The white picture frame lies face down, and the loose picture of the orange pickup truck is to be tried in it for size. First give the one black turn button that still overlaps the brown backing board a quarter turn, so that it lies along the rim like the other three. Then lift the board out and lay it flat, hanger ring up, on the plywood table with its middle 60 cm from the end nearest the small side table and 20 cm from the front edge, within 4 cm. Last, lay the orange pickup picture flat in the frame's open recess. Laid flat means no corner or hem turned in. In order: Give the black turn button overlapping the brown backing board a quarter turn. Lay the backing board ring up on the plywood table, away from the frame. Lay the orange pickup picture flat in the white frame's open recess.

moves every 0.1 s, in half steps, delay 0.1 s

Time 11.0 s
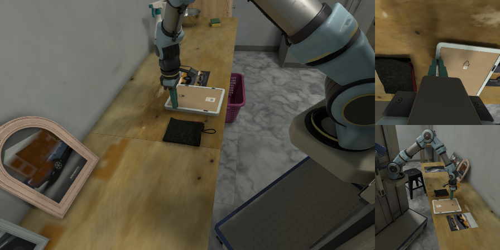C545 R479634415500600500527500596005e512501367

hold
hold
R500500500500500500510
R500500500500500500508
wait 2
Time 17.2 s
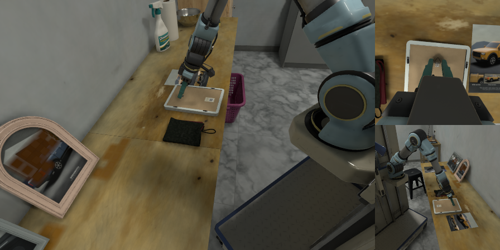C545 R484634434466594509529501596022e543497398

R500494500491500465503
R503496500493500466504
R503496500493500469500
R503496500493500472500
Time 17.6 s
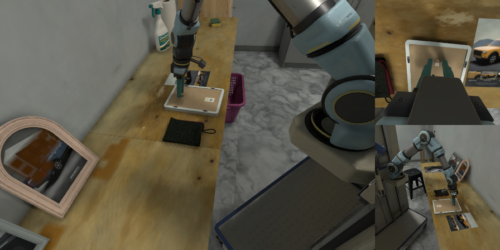C545 R484633434490599503528500596026e523500383

hold
R500498500
hold
R500498500500500500500
hold
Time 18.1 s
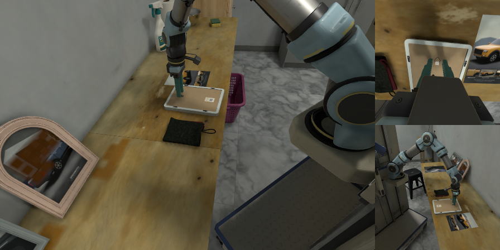C545 R484632434500600500528500596026e516504379

R500502500
R497506500
R497510500
R497512500
R500510500
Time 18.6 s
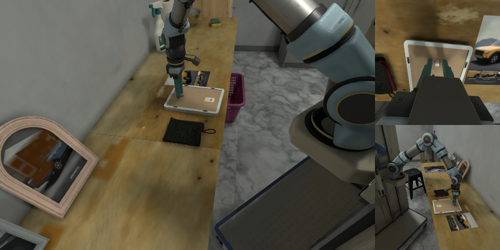C545 R483634434500600500528500596026e515505379

hold
hold
R501502499500502500474
hold
hold
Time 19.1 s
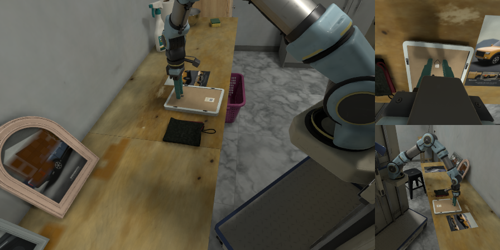C545 R483635434500600500529500596025e515506380

hold
hold
R503496500
R503488500
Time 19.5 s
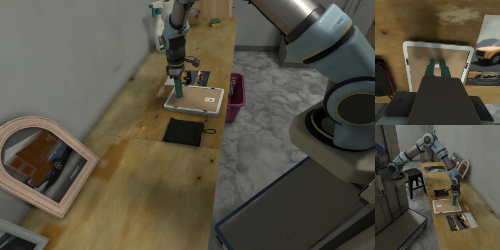C545 R483635434500600500529500596015e515506380

R500478500
R500472500
R500466500
R501468499
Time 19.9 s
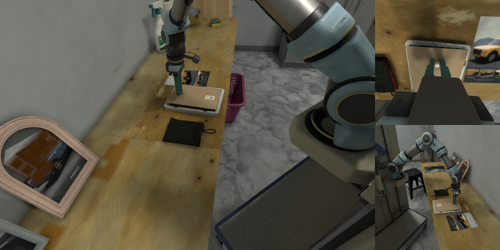C545 R483629434500600500529500596001e517503378

R500480500
Re495500493
hold
hold
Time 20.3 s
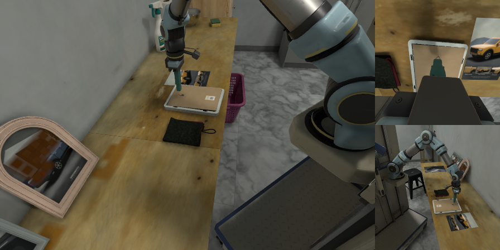C545 R483627434500600500529500596000e517501377

R501502501500500500516
R501506501500500500523
R501508501
R500506503
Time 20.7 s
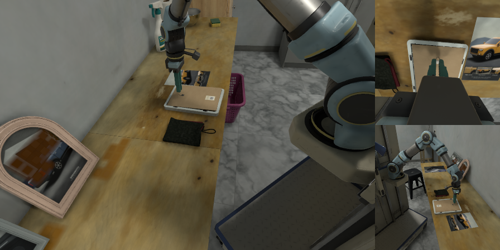C545 R483628434500600500529500596011e516502377

R500504503
hold
R501498499
hold
R501500499
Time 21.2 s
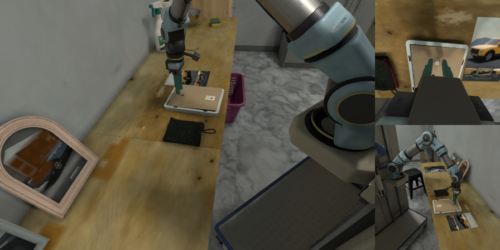C545 R483629435500600500529500596023e516503378

R503512500
R503522500
R501520499
R501514499
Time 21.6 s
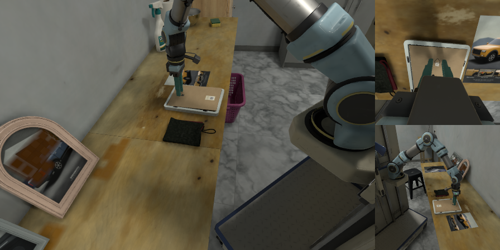C545 R483632435500600500529500596023e516504379

R500510500
R500508500
R500506500
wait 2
R500506500500498500477
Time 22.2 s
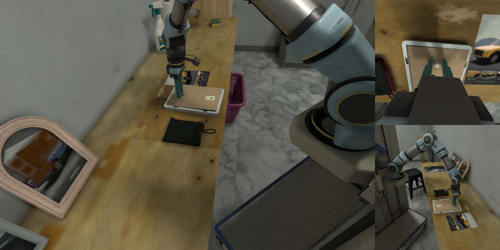C545 R483634435500600500529500596023e515506379

hold
hold
hold
hold
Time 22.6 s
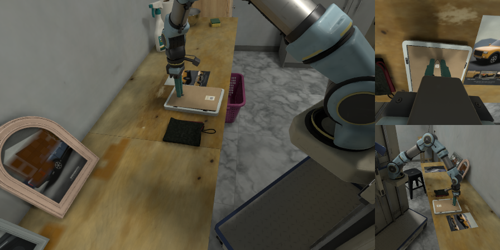C545 R483634435500600501529499596015e515506379

hold
R501506499500500506500
R501506499504500517500
R501504499507500525500
R503504500507502525500
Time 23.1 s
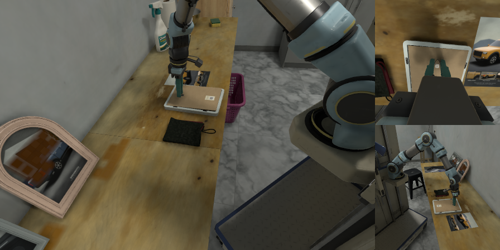C545 R483634435488599504528500596015e521502382

R504506498507502525500
R501502499508500527500
R500500500500500500500
hold
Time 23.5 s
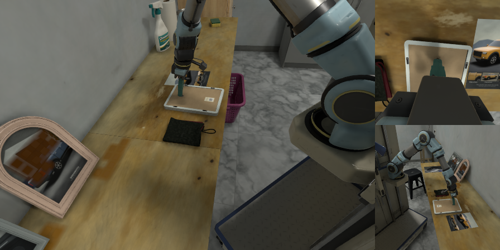C545 R483634435484599505529500596000e524500384

hold
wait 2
R500486500498500493510
R500472500497500486523
R499470499495500482500
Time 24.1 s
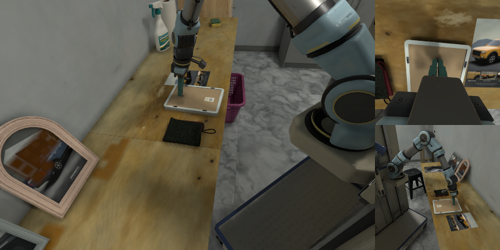C545 R483632435487599504529500596007e523500383

R500474500493500478500
R500484500495500485500
hold
hold
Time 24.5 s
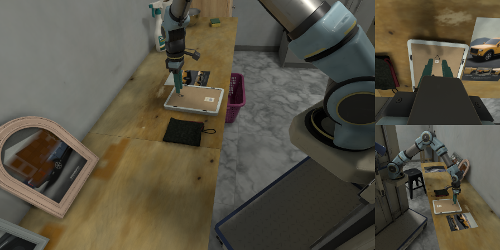C545 R483628435499600500529500596023e517502378

hold
R500498500
hold
Re500504494
Re502508491
Re505508491
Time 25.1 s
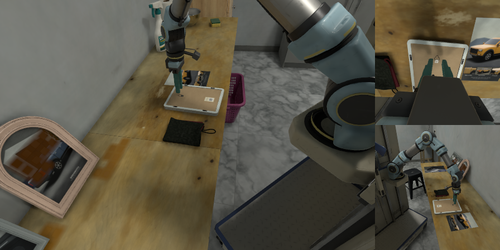C545 R483628435499600500529500596023e517503378

Re507508493
Re508512491
R501496499e509514490
Re511514488
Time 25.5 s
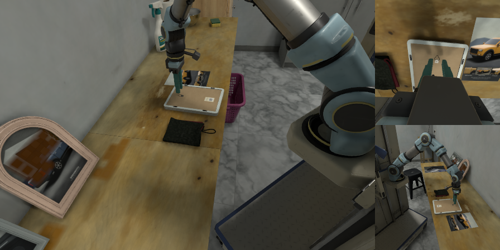C545 R483628435499600500529500596023e518505376

Re512516490
Re512520490
Re511522488
Re511522488
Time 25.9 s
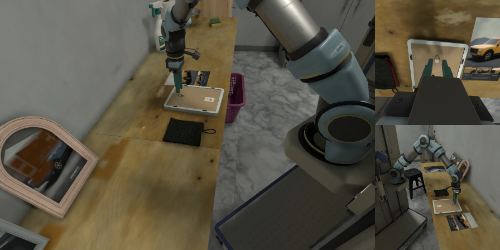C545 R483628435499600500529500596023e521510373

Re512522490
Re512524490
Re512524490
Re512524490
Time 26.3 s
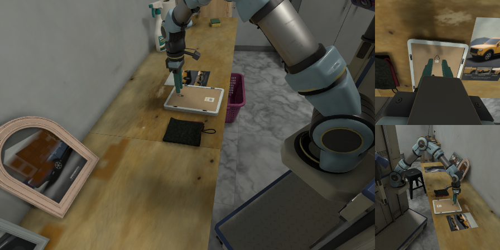C545 R483628435499600500529500596023e523514371

Re512526490
Re514528491
Re514528491
Re512528490
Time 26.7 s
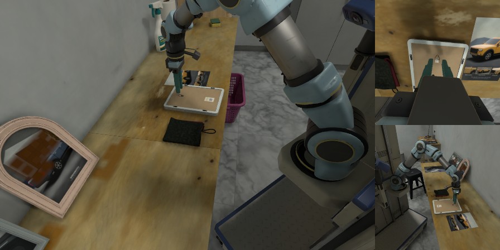C545 R483628435499600500529500596023e526519369

Re511528491
Re512528492
Re512528492
R500500500e510530492
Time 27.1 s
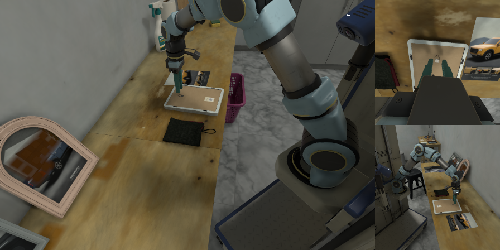C545 R483628435499600500529500596023e529526367

Re508526494
Re507520495
Re506516497
R501500499
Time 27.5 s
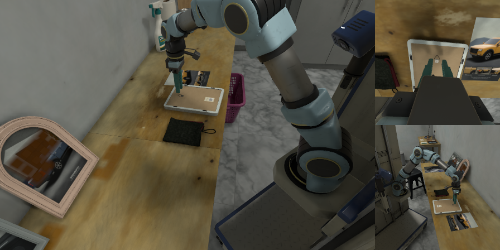C545 R483628435499600500529500596023e531531365

Re503510497
hold
hold
hold
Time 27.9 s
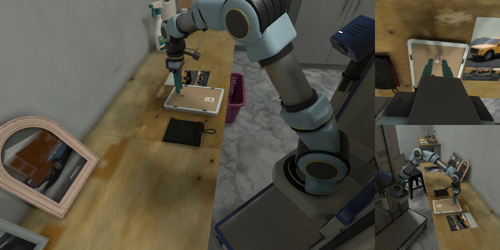C545 R483628435499600500529500596023e532533365

hold
R500518500501500499500
R497532500
R497532500
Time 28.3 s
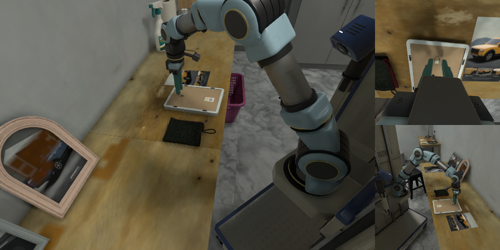C545 R483630435500600500529500596023e531534365

R500522500
R500516500
R500512500
R500508500
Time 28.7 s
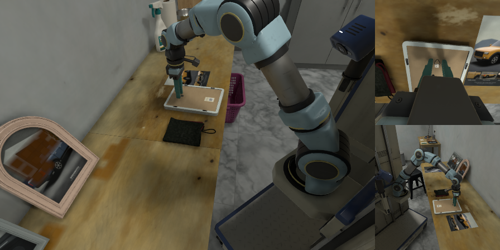C545 R483635435500600500529500596023e529535366

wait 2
R500508500501500499492
hold
R500508500500500500492
R501508499500500500493
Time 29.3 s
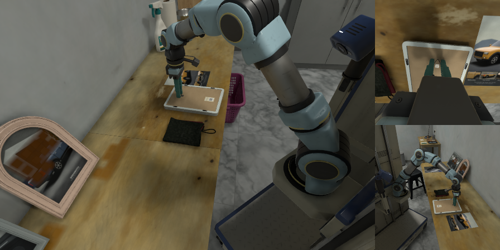C545 R483635435500600500529500596016e529535366

hold
R501508499500500500494
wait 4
R501508499502500507500
R501506499505500515500
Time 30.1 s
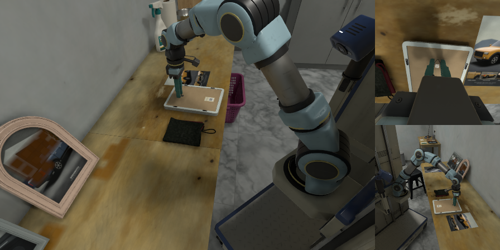C545 R483635435499600501529500596015e529535366

R501506499505500518500
R501506499505500518500
R501506499506500517500
R501506499505500515500
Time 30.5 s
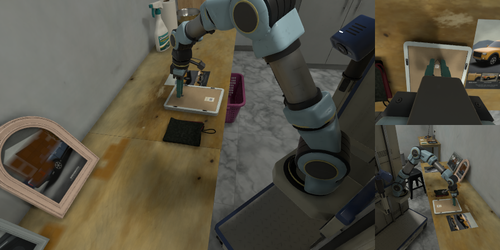C545 R482635435485599505529500596015e535531365

R501506499504500517500
R501506499505500518500
R504506498505500518500
R504506498505500518500
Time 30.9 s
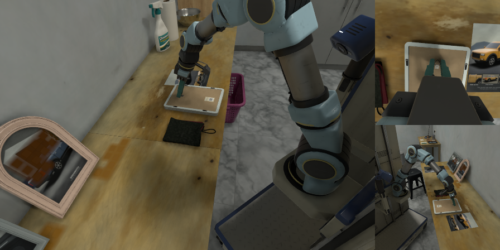C545 R482634435471595509529499596015e542527364

R504506498505500518500
R503506497505500515500
R501508499505500515500
R501508499505498518500
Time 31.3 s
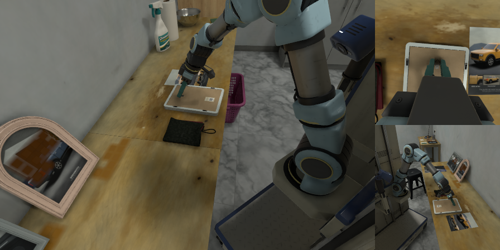C545 R482634435458590514530499595015e549525365

R503508497505498518500
R504508498503500514500
R504508498502500507500
hold
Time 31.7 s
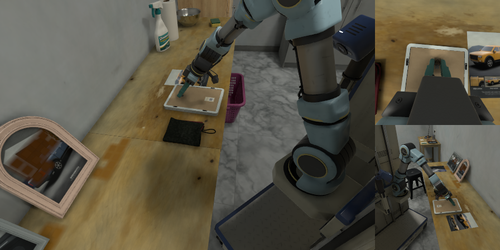C545 R482634435447583517530500596015e555523367

hold
R501504499499500499510
R501500499498500496506
R500500497495500487500
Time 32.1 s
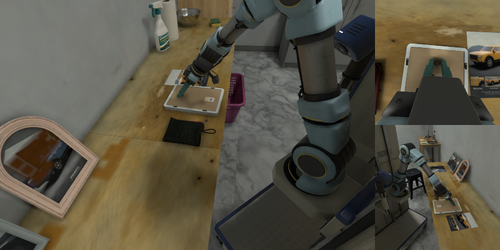C545 R483634435447583517530500595024e556523367

R499500499493500478500
R500500500493500472500
R501498501493500469500
R501498501491500468500
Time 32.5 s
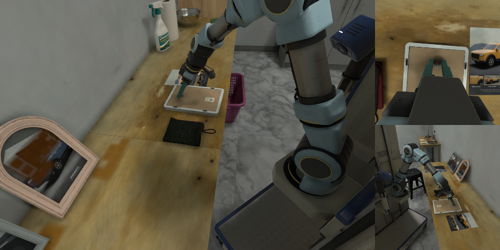C545 R483634435464593511529500596021e547525364

R501498501491500468503
R501498499490500469500
R501496499490502469500
R501496501492502471500
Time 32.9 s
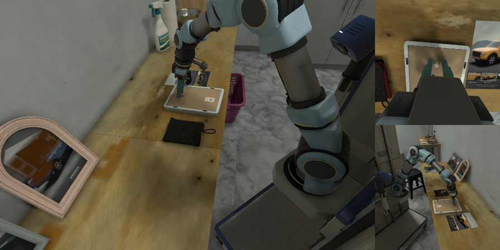C545 R483633435485599505529500596024e539529364

R500496500493500472500
R501498499496500483500
R501500499498500496500
hold
